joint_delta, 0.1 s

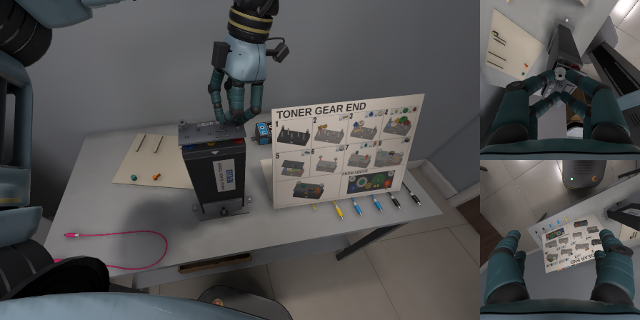R joints 158 49 -116 94 -45 115 135, 362 -251 496, 0 0 -100, 0 100 0, 112, tips 19 -66 131, 19 66 131, -19 66 131, -19 -66 131. L joints 124 26 -103 91 -55 106 -70, 410 111 339, -19 18 -97, -68 -73 0, 12, tips 19 14 131, 19 -14 131, -19 -5 128, -19 7 128. Torso joints 621. Base. Camera 125 18 594, 59 15 -79, 25 -97 0

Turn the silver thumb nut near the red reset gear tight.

L525497494545434486150488t500490496i500515494m500506497r500493497 B500500500
